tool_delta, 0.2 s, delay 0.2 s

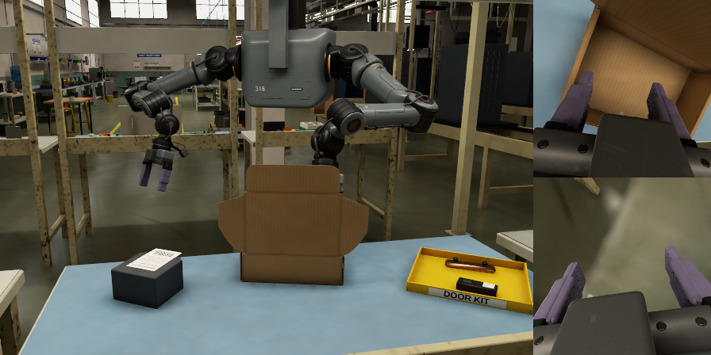R -381 382 1508, -23 94 -26, -74 0 67, 94. L 134 376 1125, -12 90 -41, -97 -19 -14, 64. Base. Camera 513, 0 23 97, 100 0 0

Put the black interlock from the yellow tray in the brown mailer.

R500500500500500500500 L542395509509505476500 B500500500
